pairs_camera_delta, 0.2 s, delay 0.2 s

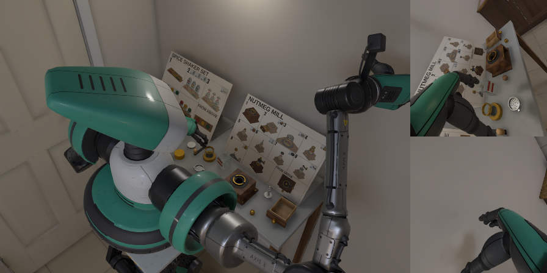R 397 -148 718, 34 -55 77, 93 34 -17, 96, tips 15 -12 123, 21 106 124, 4 106 125, -13 107 122, -28 104 102. L -55 22 1433, 23 56 79, -92 -14 37, 96, tips 15 12 123, 24 -105 124, 6 -106 125, -10 -40 67, -22 -39 60. Base. Camera 2051, -1 -72 -70

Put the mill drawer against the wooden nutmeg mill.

R: position x=+0 y=+0 z=+0 | L: position x=-13 y=+8 z=+7 rotation rx=+4.1 ry=+1.1 rz=+3.6 thumb thumb_x=+0 thumb_y=+0 thumb_z=+0 index index_x=-1 index_y=+0 index_z=+0 middle middle_x=+0 middle_y=+0 middle_z=+0 ring ring_x=+0 ring_y=+0 ring_z=+0 little little_x=+1 little_y=+0 little_z=+0 | base forward=+0 left=+0 turn_left=+0.0
